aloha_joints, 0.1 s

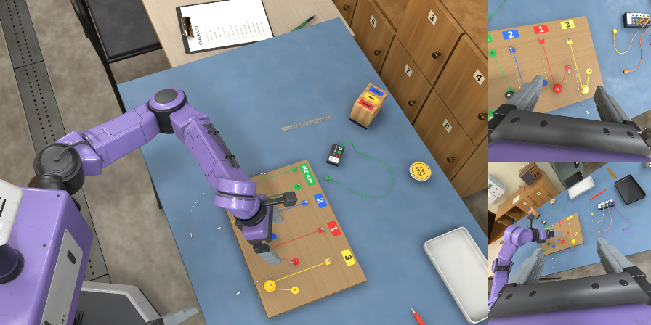R joints 157 63 72 120 99 72 27, 429 -125 1242, 61 52 -60, 40 -85 -34, 94. L joints 82 47 115 109 34 111 22, 560 164 993, 45 -8 -89, 0 -100 9, 94. Torso joints 669. Camera 497 -283 2142, -2 49 -87, 100 8 2
[1.425, 0.827, 2.006, 1.905, 0.592, 1.939, 0.385, 1.00, 2.741, 1.094, 1.252, 2.089, 1.729, 1.259, 0.473, 1.00, 0.669]

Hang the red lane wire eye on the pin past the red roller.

[1.376, 0.908, 2.052, 2.060, 0.532, 1.849, 0.490, 1.00, 2.741, 1.094, 1.252, 2.088, 1.728, 1.259, 0.472, 1.00, 0.669]
